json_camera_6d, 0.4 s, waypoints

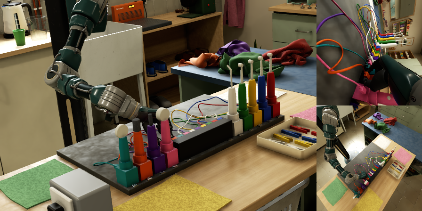R 28 116 1578, 51 85 -12, 73 -36 58, 9, tips 18 30 124, 16 63 125, 7 45 62, -10 43 56, -22 42 51. Base. Camera 710, -8 -94 -34
{"arm": {"position": [0.028, 0.116, 1.578], "rotation": [-0.449, 0.386, 0.806, 0.733, -0.356, 0.579], "gripper": 0.009, "thumb": [0.018, 0.030, 0.124], "index": [0.016, 0.063, 0.125], "middle": [0.007, 0.045, 0.062], "ring": [-0.010, 0.043, 0.056], "little": [-0.022, 0.042, 0.051]}, "base": [0.000, 0.000, 0.000]}

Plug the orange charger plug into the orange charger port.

{"arm": {"position": [0.017, 0.075, 1.593], "rotation": [-0.448, 0.386, 0.807, 0.739, -0.348, 0.577], "gripper": 0.010, "thumb": [0.018, 0.030, 0.124], "index": [0.016, 0.065, 0.125], "middle": [0.007, 0.044, 0.065], "ring": [-0.010, 0.043, 0.056], "little": [-0.021, 0.042, 0.051]}, "base": [0.000, 0.000, 0.000]}
